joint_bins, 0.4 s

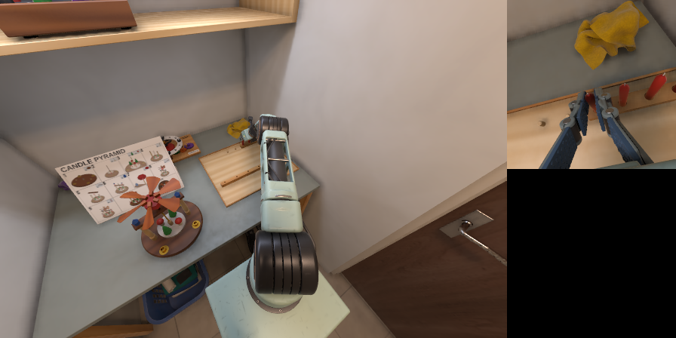R joints 33 78 7 50 54 21 -80, 793 -331 81, 71 0 -71, 0 -100 -1, 13. Torso joints 434. Base. Camera -13 93 788, 56 -35 -74, -53 -85 0

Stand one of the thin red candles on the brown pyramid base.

127 118 127 137 127 129 132 16 128 128 128 128
